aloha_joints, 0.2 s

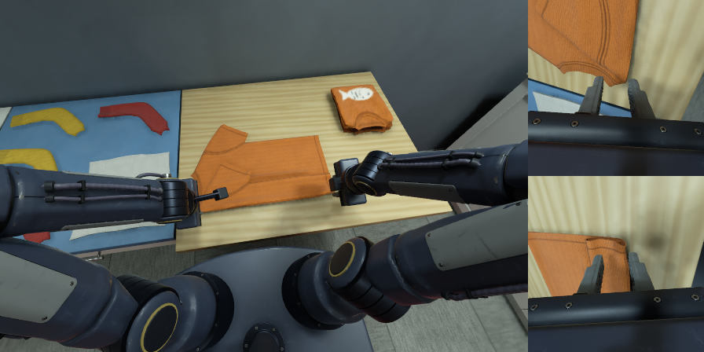R joints 37 0 26 146 -63 17 -46, 311 -259 62, 36 -1 -93, -93 0 -36, 32. L joints -23 14 3 146 -74 28 1, 311 135 62, 36 0 -93, -93 0 -36, 32. Torso joints 458. Base. Camera 37 -10 655, 50 -7 -87, -15 -99 0
[-0.406, 0.244, 0.047, 2.543, -1.285, 0.491, 0.019, 0.29, 0.639, 0.006, 0.460, 2.556, -1.091, 0.297, -0.803, 0.29, 0.458, 0.000, 0.000, 0.000]

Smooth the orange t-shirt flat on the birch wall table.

[-0.402, 0.225, 0.068, 2.530, -1.194, 0.515, -0.064, 0.29, 0.632, -0.012, 0.468, 2.538, -0.944, 0.328, -0.934, 0.29, 0.458, 0.000, 0.000, 0.000]
